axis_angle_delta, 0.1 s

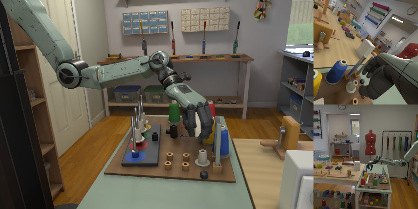R 764 -55 973, 15 -13 -98, 73 -65 20, 35, tips 19 29 149, 31 83 150, 8 83 150, -13 49 79. Camera 846 -699 1282, -30 90 -31, 95 30 -4

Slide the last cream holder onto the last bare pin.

position: 1.4 -0.2 -1.7; rotation: -0.21 -0.22 -0.95 3.7; gripper: 3.5; thumb: 0.0 0.0 0.0; index: 0.0 0.1 0.0; ring: 0.0 0.0 -0.1
